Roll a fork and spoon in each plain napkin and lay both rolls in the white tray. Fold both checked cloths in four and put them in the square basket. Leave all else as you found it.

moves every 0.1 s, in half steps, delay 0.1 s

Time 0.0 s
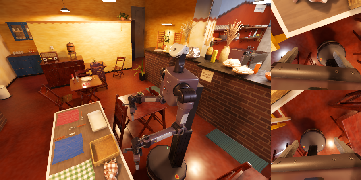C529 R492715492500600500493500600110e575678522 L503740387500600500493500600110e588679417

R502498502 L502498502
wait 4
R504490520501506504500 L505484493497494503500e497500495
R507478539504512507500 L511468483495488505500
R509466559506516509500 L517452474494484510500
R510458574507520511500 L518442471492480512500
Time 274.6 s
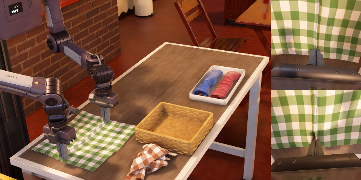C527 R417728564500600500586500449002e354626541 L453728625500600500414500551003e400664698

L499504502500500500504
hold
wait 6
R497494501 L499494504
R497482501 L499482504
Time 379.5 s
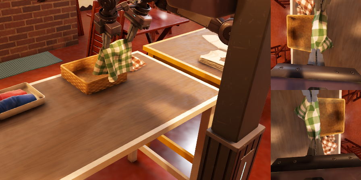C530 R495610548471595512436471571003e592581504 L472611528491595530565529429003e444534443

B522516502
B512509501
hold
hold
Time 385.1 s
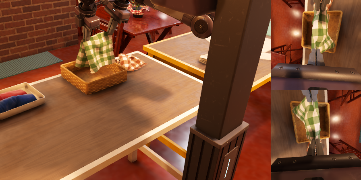C530 R474609566468594514436468570003e569579515 L452610546488594533564533430003e433533453

R466496551 L462496551
R464498551504500502500 L460498551504500504500
R460498551504500504500 L460498551
R460498551504500504500 L460498547504500504500
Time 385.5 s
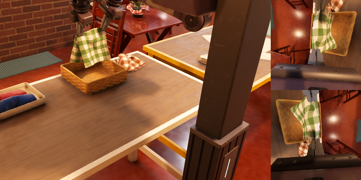C530 R466609578466593517437465569003e561576524 L443610557487593535563536431003e435532460

R460498549504500504500 L460498547e515488539
R460498547506500504500 L460498547504498504500e519488543
R462498549 L460498549504498504500e522490545
R462498551504500504500 L460498549506500504500
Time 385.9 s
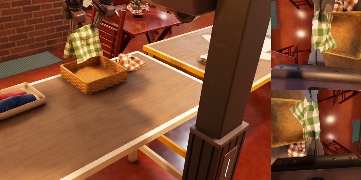C530 R457609588464591519438462568003e555571534 L435610567485592537562538431003e438530468

R462498547504500504500 L460498549
R464502545504500504500 L463502543504500504500
R469506539504500504500 L469506537
R475510529 L475512529504500504500
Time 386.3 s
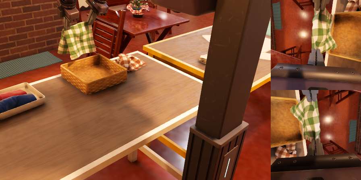C530 R447610600462590521439458567003e547563542 L425611580483590540561542432003e444529478

R483516519504500502500 L483516519
R490522512 L490520510502498502500
R498526506 L496524502
R500524500 L500526496
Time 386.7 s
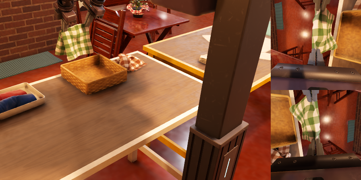C530 R443615605461589523439457567003e543557546 L421615585481589541561544433003e452530485

R504528496 L504526494
R504526494 L506526492
R506520494 L504520490
R504512496 L506510490
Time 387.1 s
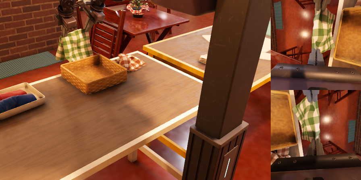C530 R443621605461589523439456566003e542556546 L420622585481589541560544433003e457532489

L506502490
L504498492
R504496496 L504496492
hold
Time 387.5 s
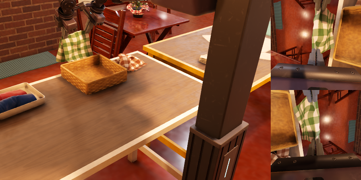C530 R443623605461589523439456567003e542556546 L420623585481589541561544434003e459533490

hold
hold
hold
hold
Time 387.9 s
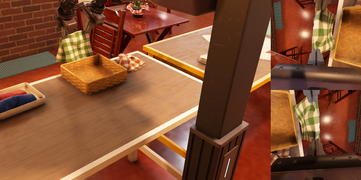C530 R444623604461589523439456567003e542556546 L421623585481589541561544433003e459533490

hold
hold
hold
hold
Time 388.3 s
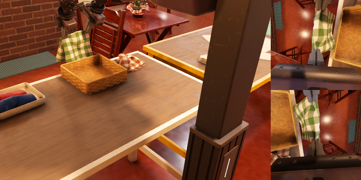C530 R444623605461589523439456567003e542556546 L421623585481589541561544433003e459533490

hold
hold
hold
R508500490 L510498486
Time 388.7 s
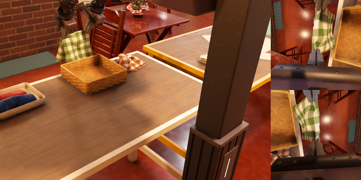C530 R443623605461589523439456567003e542556546 L421623585481589541561544433003e459533490

R515502484 L517502479
R521508479 L523506473
R523508473498500500500 L525506469500500498500
R527510471498500498500 L525508469498500498500
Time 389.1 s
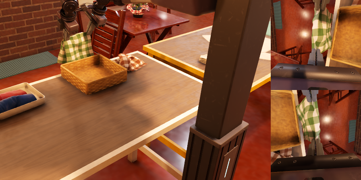C530 R446624601461589522439457567003e545560545 L424625581481589541561544434003e453535484

R527510473 L525510471498500498500
R527512475498500498500 L527512473498500498500
R525512475 L525512473
R523514475 L523514473498500498500
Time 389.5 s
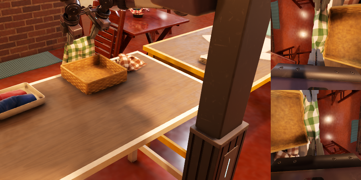C530 R452627596462590521439458567003e551565541 L429627575482590540561542433003e448537477

R523516475498500498500 L523516475
R523520477 L523520475498500498500
R523524479498500498500 L523524477
R521526479 L519526477498500500500
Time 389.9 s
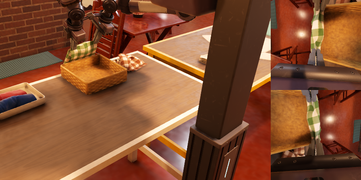C530 R456631590463591520438460568003e556569538 L434632570484591539562540432003e446540473

R521528479498500498500e506508486 L519528477498500498500e506508500
R523528477 L521528477498500498500
R521526477498500498500 L521526479498500498500
R521528479498500498500 L521526477498500498500
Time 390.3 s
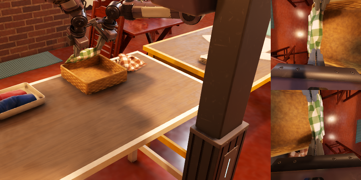C530 R460638586464592519438462568003e559572535 L438638565485591537562538432003e446542470

R521528479498500498500 L521528477
R521528479498500498500 L519528479498500500500
R519524481 L519524479498500498500
R519524481498500498500 L519524479496500498500
